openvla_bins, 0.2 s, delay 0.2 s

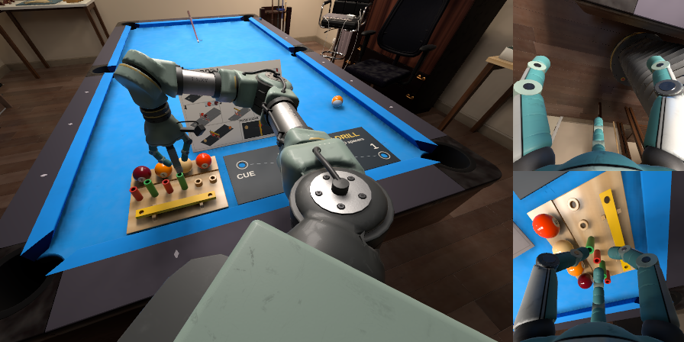R -225 -23 571, 0 68 73, -55 61 -57, 33, tips 0 -25 146, 22 12 146, -21 13 146. L -442 298 170, 0 68 73, 50 -63 59, 142, tips 0 82 147, 71 -41 147, -71 -41 147. Base. Head -60 47. Camera 554, 0 -68 -73

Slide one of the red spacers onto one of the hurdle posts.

91 135 128 128 134 134 60 128 128 128 128 128 128 128 128 128 128 128 128 128 128 128 255 128 128 128 128 128 128 128 128 128 128 128 128 128 128
